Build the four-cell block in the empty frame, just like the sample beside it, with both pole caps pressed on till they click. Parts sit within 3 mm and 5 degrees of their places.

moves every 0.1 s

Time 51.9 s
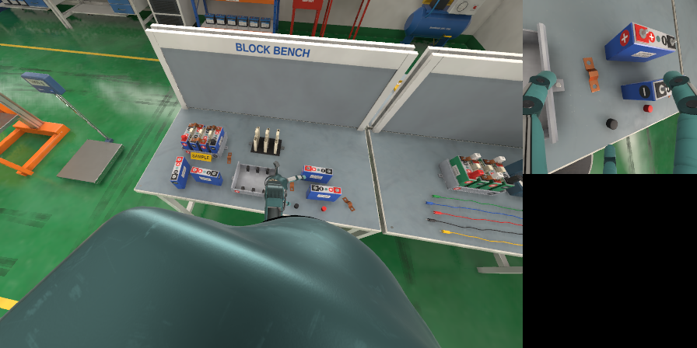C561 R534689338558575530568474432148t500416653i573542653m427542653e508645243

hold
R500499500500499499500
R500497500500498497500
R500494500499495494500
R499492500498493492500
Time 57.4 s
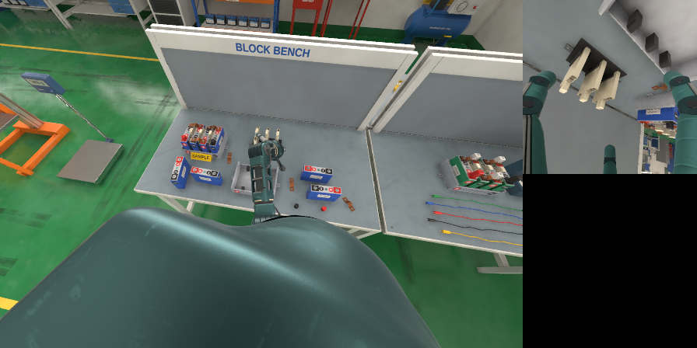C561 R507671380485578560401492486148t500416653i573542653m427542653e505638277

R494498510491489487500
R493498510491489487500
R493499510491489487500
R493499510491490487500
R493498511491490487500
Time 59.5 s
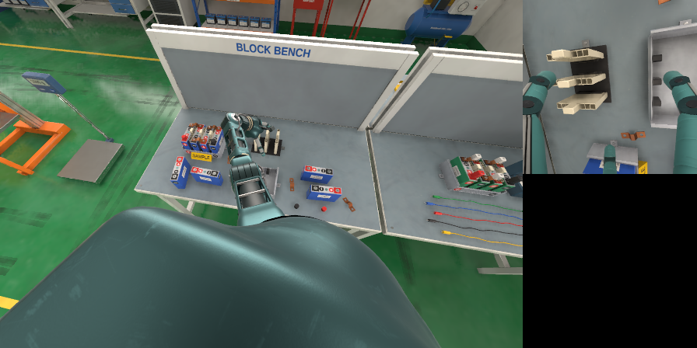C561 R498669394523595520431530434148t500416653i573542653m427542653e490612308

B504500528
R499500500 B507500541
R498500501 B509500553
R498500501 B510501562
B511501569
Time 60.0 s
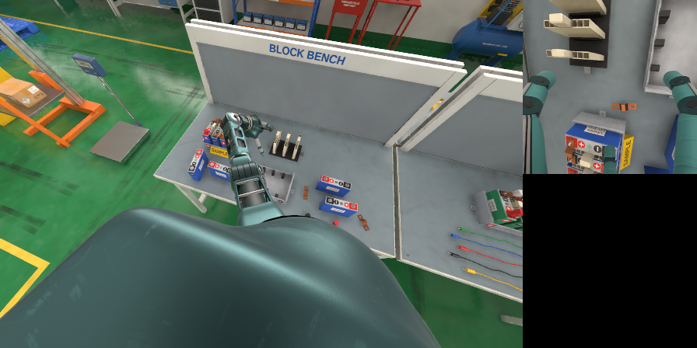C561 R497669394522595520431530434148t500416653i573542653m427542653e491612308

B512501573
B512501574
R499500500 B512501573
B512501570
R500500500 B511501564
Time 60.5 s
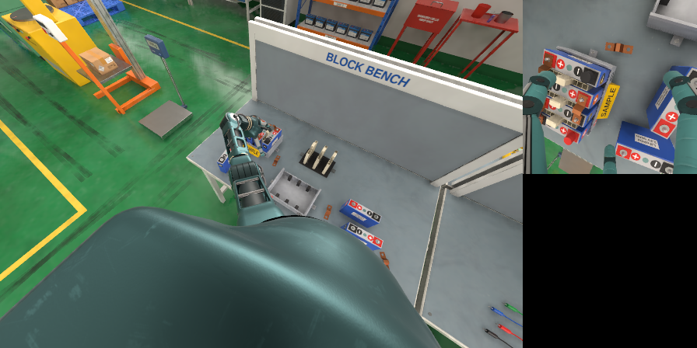C561 R497669394523595520431530434148t500416653i573542653m427542653e491611308

B509501554
B507500543
R501499499 B505500531
R502499499 B503500519
hold
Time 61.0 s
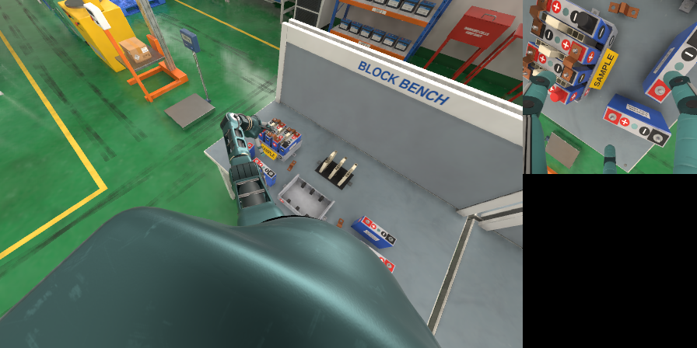C561 R498669394523595520431530434148t500416653i573542653m427542653e490612308

R502500500
hold
hold
hold
R501502490498500500500t500502500i499499500m501499500
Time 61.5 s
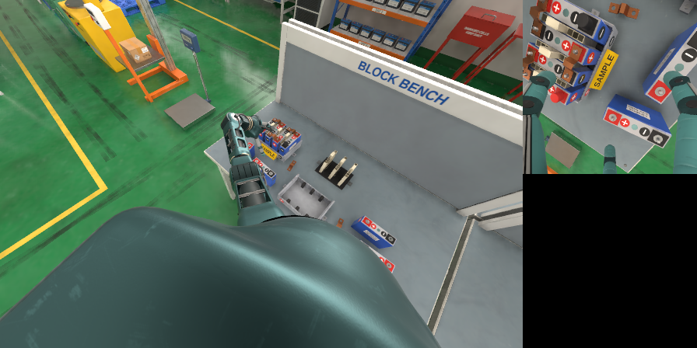C561 R498669394523595519431530434148t500416653i573542653m427542653e490612308

R502505478495500500500t500507500i494497500m506497500
R503508466492500499500t500512500i490494500m510494500
R504510458489501499500t500511500i490494500m510494500
R505511455488501499500t500508500i491495500m509495500
R505511457488501499500t500505500i491495500m509495500
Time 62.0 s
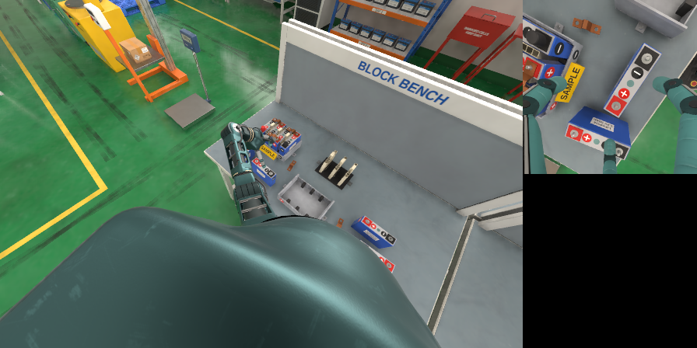C561 R500674373524597502431519430121t500430653i560534653m440534653e492623297

R503509465491500500500t500504500i491495500m509495500
R502506475494500500500t500506500i491495500m509495500
R501503487t500507500i491495500m509495500
Rt500508500i490494500m510494500
R500500500499500500500t500508500i496498500m504498500
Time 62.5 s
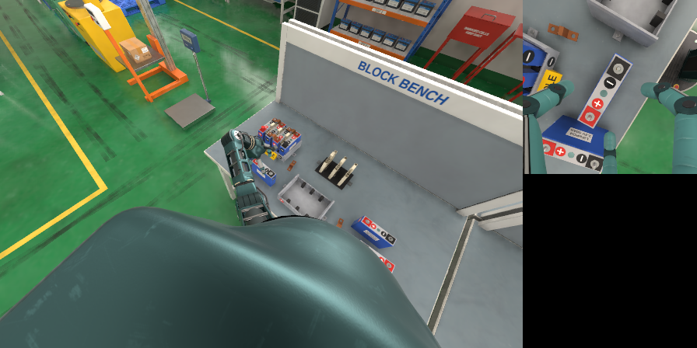C561 R501677364524597495431514429093t500440653i546526653m454526653e493629291

Rt500508500i496498500m504498500
Rt500508500
Rt500501500i493496499m508496499
Rt500518497i472484492m528484492
R501502500t500501500i498499500m502499500
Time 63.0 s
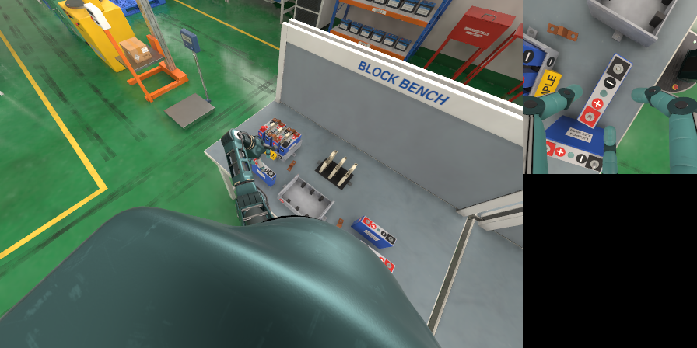C561 R501677364524597495431513429058t500456652i529517650m471517650e493628291

R501512499t500501500i507504501m492504501
R501523497500500499500t500494501
R501530498
R500530499501499500500t500503500i497498500m504498500
R500525500t500509500i490494500m510494500
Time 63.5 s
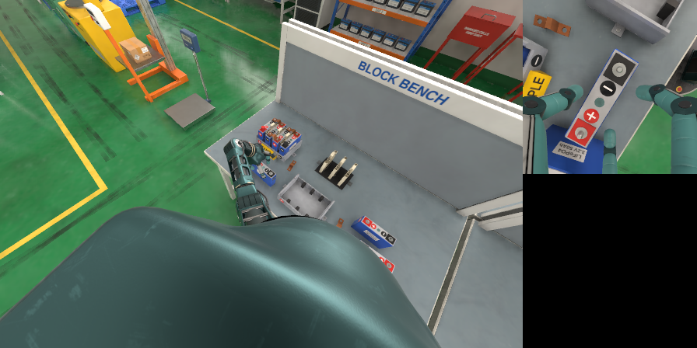C561 R501690363525597495431514429076t500453653i540523652m460523652e494629290

R500519500t500512500i490494500m510494500
R500510501t500512500i490494500m510494500
Rt500504499i496498499m504497499
R499501499t500517494i481489492m519489492
Rt500531486i465480478m535480478
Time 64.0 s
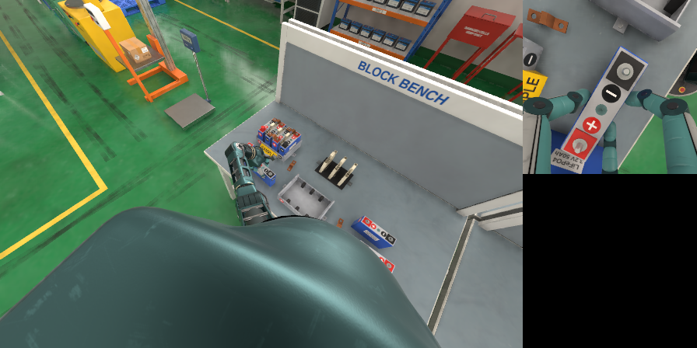C561 R501694363525597496431514429044t500463652i524514650m477513649e493629291

Rt500540479i458476467m541476467
Ri465480472m535480472
Rt500545478i472484478m528484478
Ri478487482m522487483
hold
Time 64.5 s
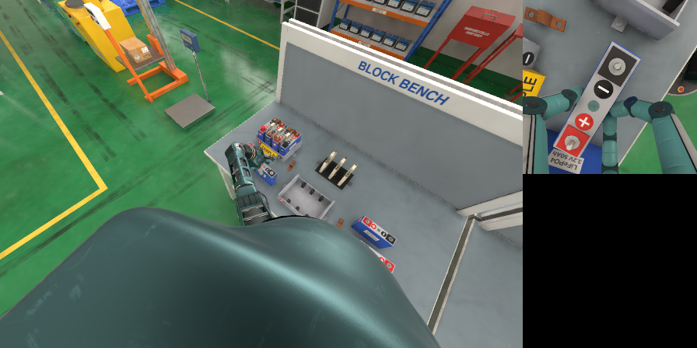C561 R501694363524597495431514429026t500455652i508505642m492505642e493629291

hold
hold
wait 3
R499498499
hold
hold
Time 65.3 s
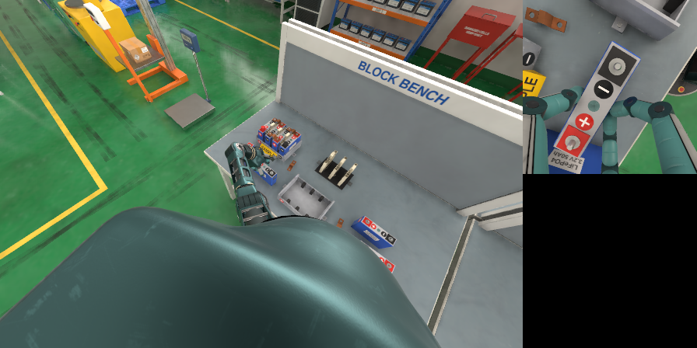C561 R501694363524597495431514429026t500455652i508504643m492505643e493629290

R499487500500501500500
R499475500500502500500
R500464503501508499500
R501459504501514499500
R502463504502517499500
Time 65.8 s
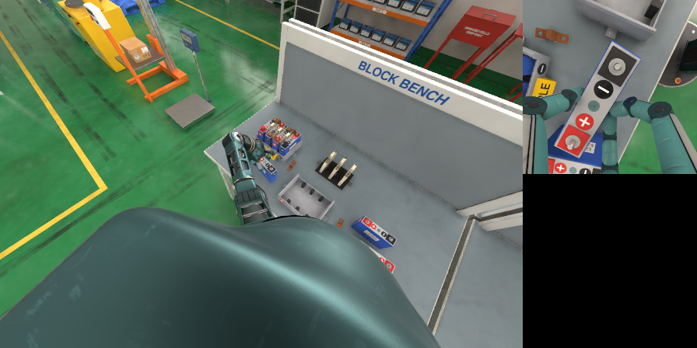C561 R501680363523597491422513439025t500455652i508504643m492504643e493627293

R503472504502519499500
R503480503502519500500
R504482504502519500500
R504484503502519499500
R505486503503519499500
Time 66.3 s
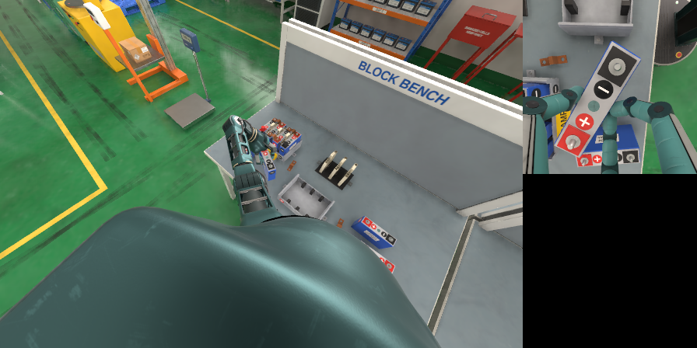C561 R503672365519597487405514471025t500455652i508504643m492504643e492618303

R505489502504519499500
R506491502504519500500
R506494502504518500500
R507496502505518500500
R508498501505518501500
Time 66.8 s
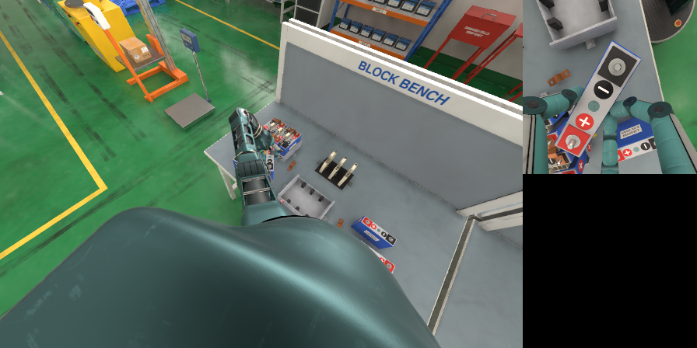C561 R506671367513599489401514507025t500455652i508504643m492504643e494611309

R508499501505518501500
R508500501505518501500
R508502501506518501500
R508503500506518502500
R509503500506518503500
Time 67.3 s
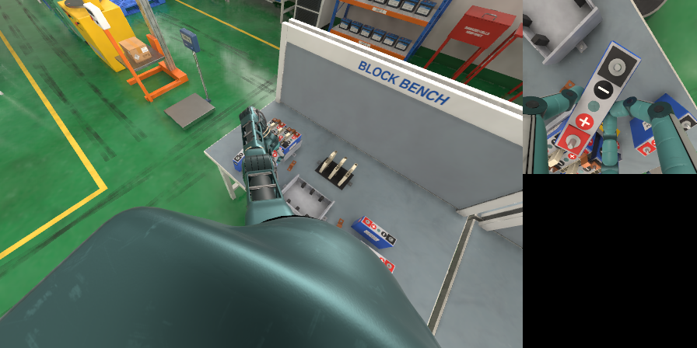C561 R511674368506600496409507541025t500455652i508504643m492504643e499608312

R509503501506518503500
R508503501505518503500
R507503501505517503500
R507503500505517504500
R507503499504517504500
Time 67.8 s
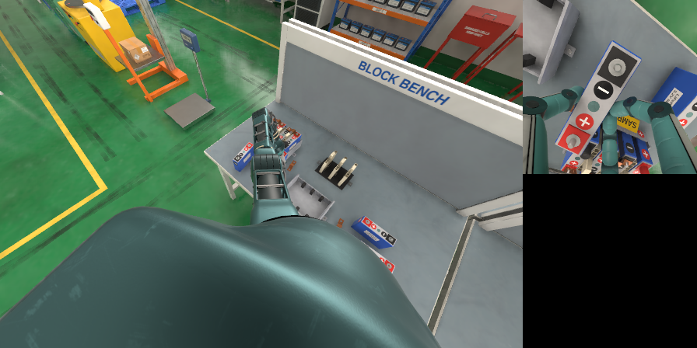C561 R515678369498600505428495569025t500455652i508504643m492504643e505608313

R506502500504517505500
R506502501504518505500
R506502500504518505500
R506501500503517505500
R505501500503517506500
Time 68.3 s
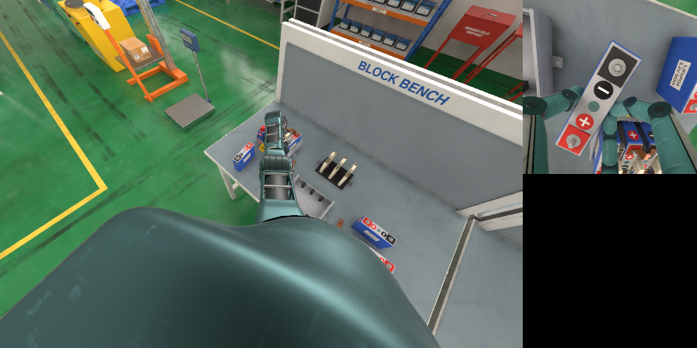C561 R518681370491599514455484588025t500455652i508504643m492504643e511608312

R505500501503517506500
R505499500502518507500
R505499500502518507500
R505499500502517507500
R504498500501517507500
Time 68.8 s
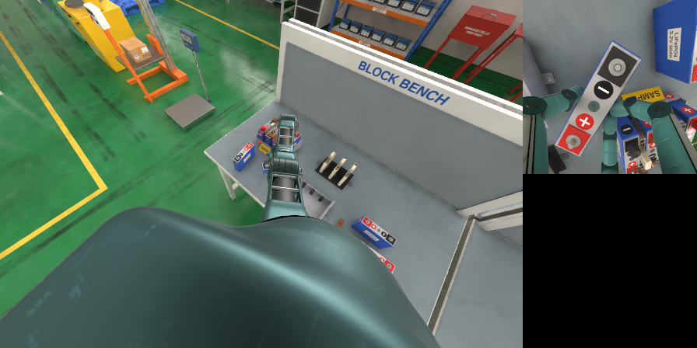C561 R520683371484596522489476596025t500455652i508504643m492504643e517610311

R504497500501517507500
R504497500501517507500
R505497500500517507500
R505496500499518508500
R505495500499518508500
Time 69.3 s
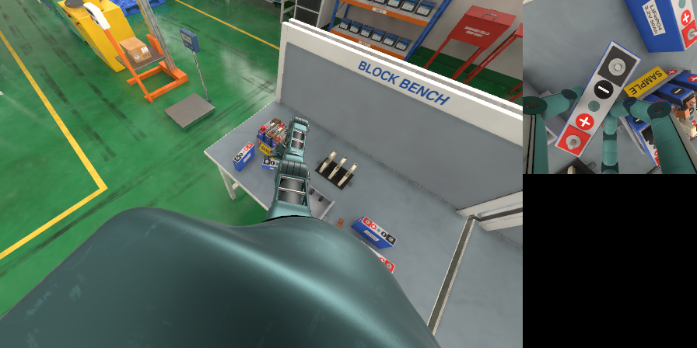C561 R522683372480594528525477594025t500455652i507504643m492504643e523611309

R504494500499517507500
R504493500498517507500
R504493500497517508500
R505492500497517507500t500548478i481489483
R505491499497517507500
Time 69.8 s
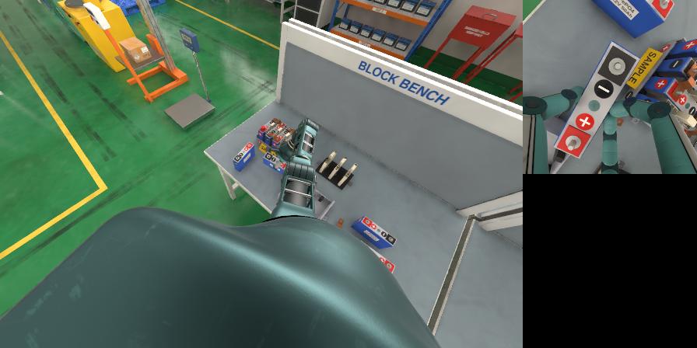C561 R525681373478592531556486582025t500455652i507504643m493504643e528611307

R505491498496518507500
R505490498496518507500
R505489498496517506500
R505489497496517506500
R506489496495518506500
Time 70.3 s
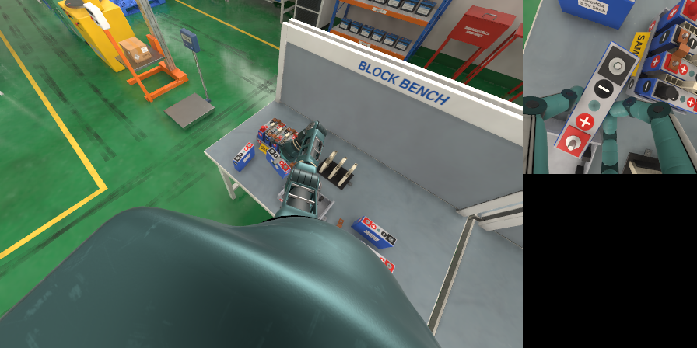C561 R527678372478593531581499559025t500455652i507504643m493504643e531615303

R506487495495518505500
R506487493495517505500
R507486491495517505500
R508485490495518504500
R507484487495518503500
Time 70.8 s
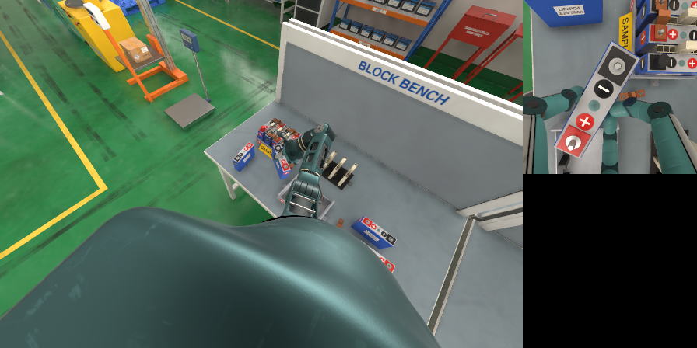C561 R531672368482594528595510529025t500455652i507504643m493504643e532621297

R508484485495518503500
R509484482496518503500
R510483480496518503500
R511482477496519502500
R511482477497519502500
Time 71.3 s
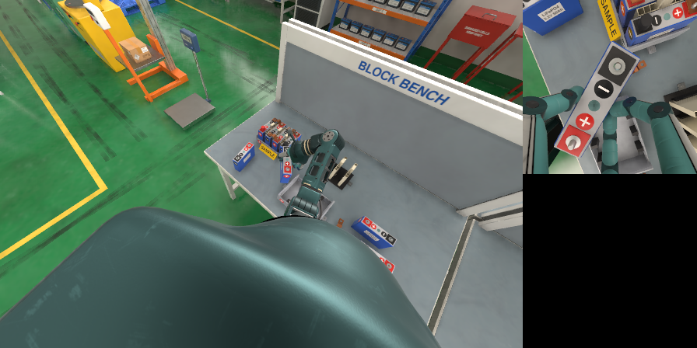C561 R536665358488596526599514493025t500455652i507504643m493504643e531629287

R510483476498519502500
R510485475498519501500
R510487476498519500500
R509489478498518500500
R507491481499518501500
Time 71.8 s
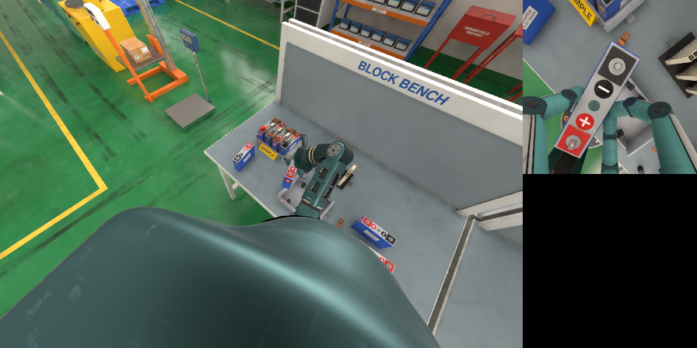C561 R542660346497597525590513459025t500455652i507504643m493504643e528636275

R506495483500519500500
R505500485500519500500
R504505487501517500500
R503512491501513500500
R502516495501508500500
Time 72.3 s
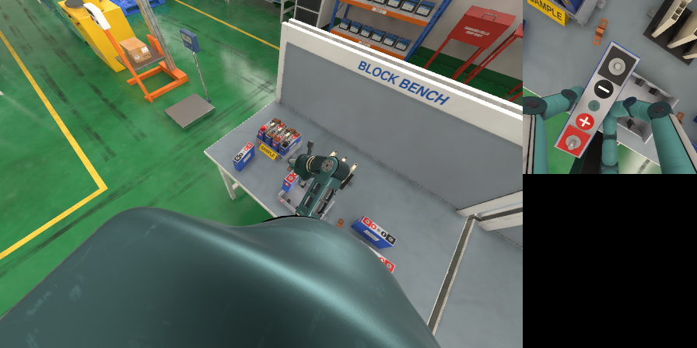C561 R545665340505597524574513434025t500455652i507504643m493504643e523640266

R500510497
hold
R500496500
hold
hold
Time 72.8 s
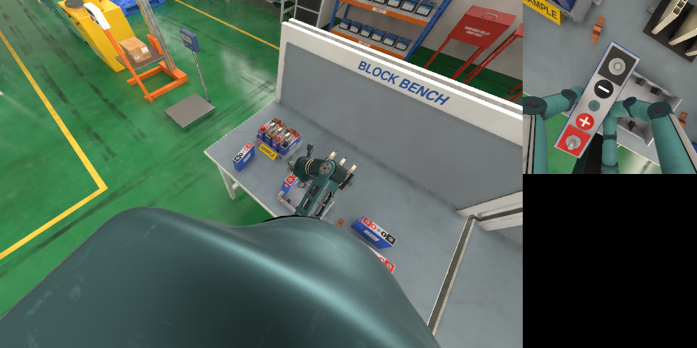C561 R545667340505597524573513433025t500455652i507504643m493504643e522641264

R500501498
R500506497
R500509497500501501500
R500508498
R500508498501501500500
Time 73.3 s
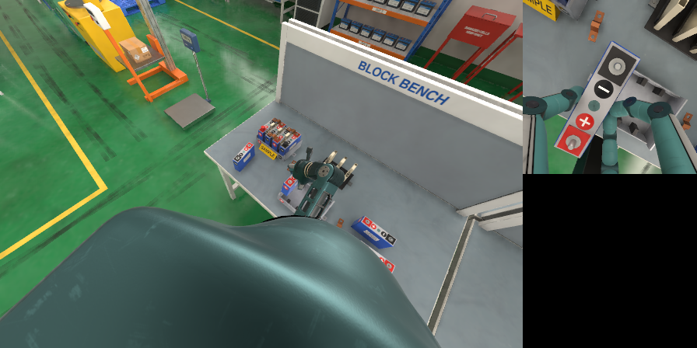C561 R545673339505597524573512433025t500455652i507504643m493504643e521642262

R500509497
R501509497
R500509497500500500500
R499511499
R499514500
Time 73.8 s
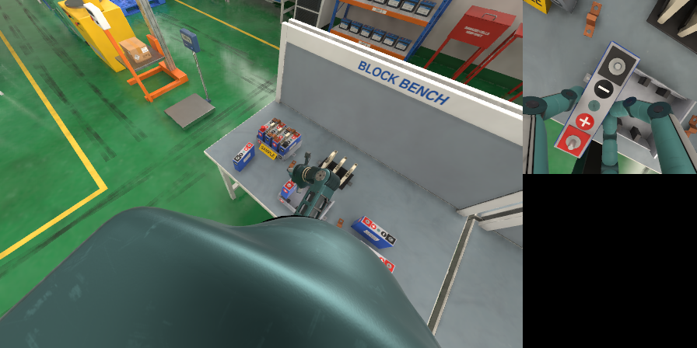C561 R545680339506597523573511432025t500455652i507504643m493504643e519642260

R499515500
R498515500
R498513500
R498512500t500548479i482489484m518489484
R498510499
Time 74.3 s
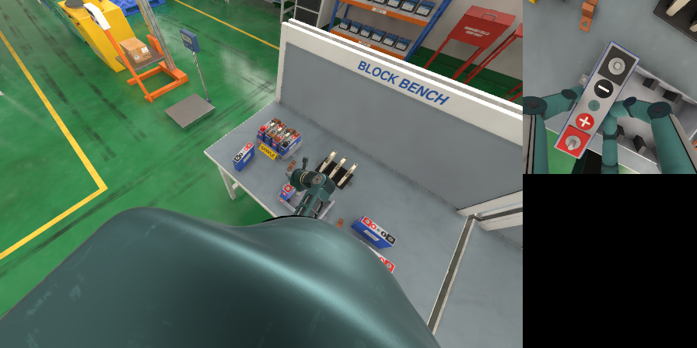C561 R545690339507597523573511432025t500454652i507504643m493504643e518643259

R498508499
R499504499
hold
hold
R499500500t500526493i490494493m510494493
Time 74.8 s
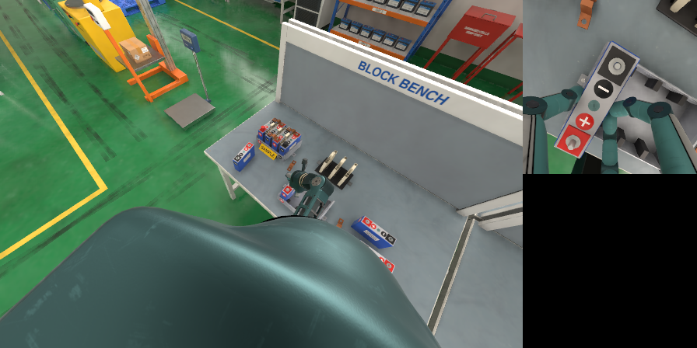C561 R545692339507597523573511432025t500454652i507504643m493504643e518643258

Rt500499500i499500500m501500500
Ri501500500m499500500
Rt500499500i502501500m498501500
R499500500500500500500t500499500i502501500m498501500
Rt500498500i503502501m497501501
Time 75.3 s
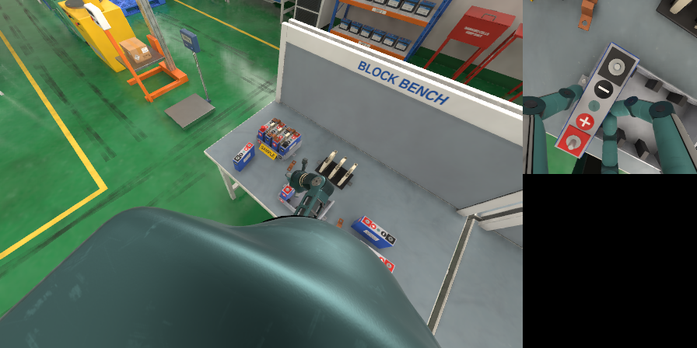C561 R545692340507597524573512432030t500451652i509505643m491505644e518643259

Rt500492500i518510506m483510506
Ri532518508m468518508
Rt500496500i528516507m471517507
Rt500501500i516509503m483510503
Rt500503500m495503501
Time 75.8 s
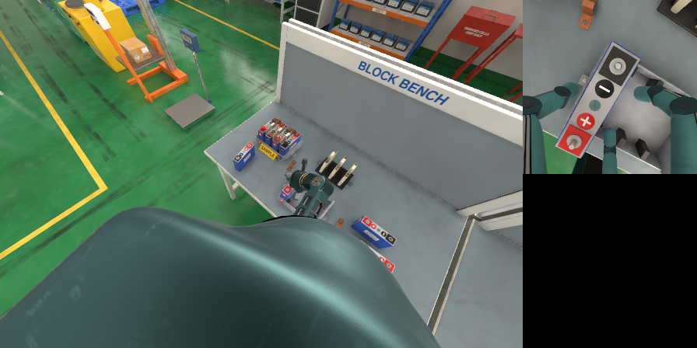C561 R545692339506597524573512432080t500446652i539523652m460523652e518643259

Rt500504500
Rt500504500
Rt500505500i501501501
Rt500505500
hold
hold
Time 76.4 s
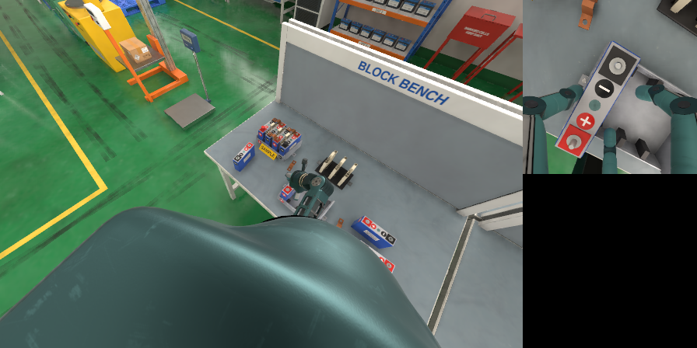C561 R545692339506597524573512432077t500452653i541523653m460523653e518643259

R501501500
hold
Rt500502500
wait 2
R501489500
R500477501t500499500i502501500m497502500
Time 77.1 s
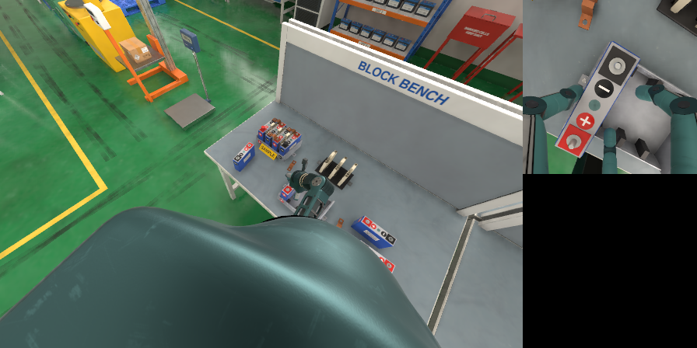C561 R545691339506597524573512432077t500452653i541523653m460523653e518643259

R494468504501500499500
R486465510503499498500
R473472520505498496500t500499500
R461483529506497494500
R455492533507496494500t500499500
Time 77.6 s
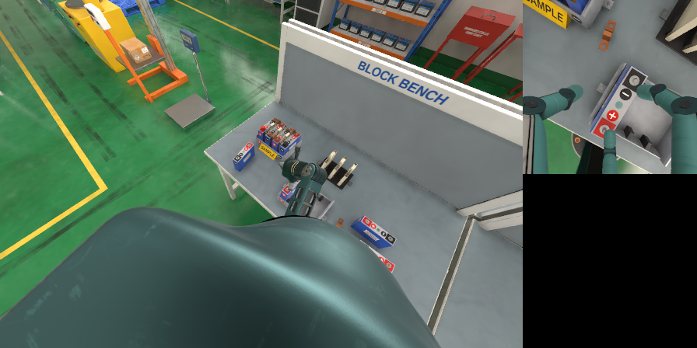C561 R534676348512595530575511435081t500451653i542524653m457525653e516643261

R454497534509496494500
R455500533509497493500
R455500533509496493500
R455499533510496494500
R454500534510496494500
